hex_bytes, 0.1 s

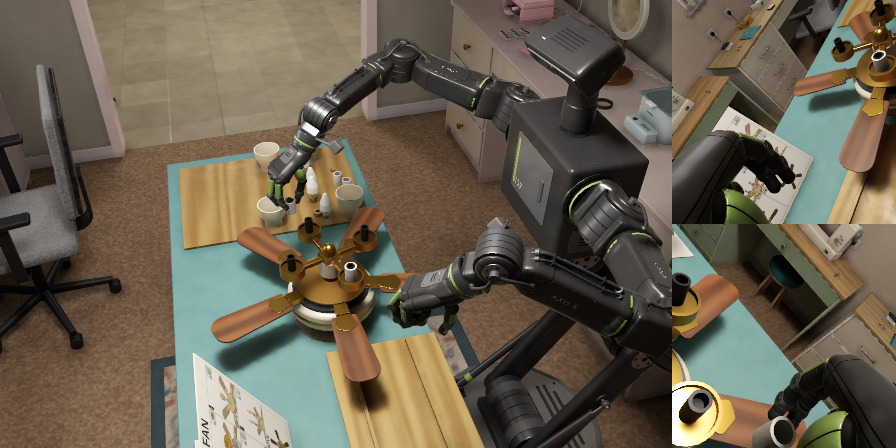R -145 978 1301, 0 100 0, -86 0 -51, 18, tips 15 30 124, 24 63 126, 5 63 125, -10 43 56, -22 42 51. L 118 852 784, 0 100 0, 92 0 -39, 49, tips 15 -15 124, 24 -78 125, 6 -79 126, -9 -40 66, -22 -39 60. Base. Camera 1220, -2 63 78, 100 4 0

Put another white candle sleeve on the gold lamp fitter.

8FE8867B0800800800F7D8008008008008008008008008008008008008008008007FB8018028008008007E6800800800800800800800800800800800800800800800800800800
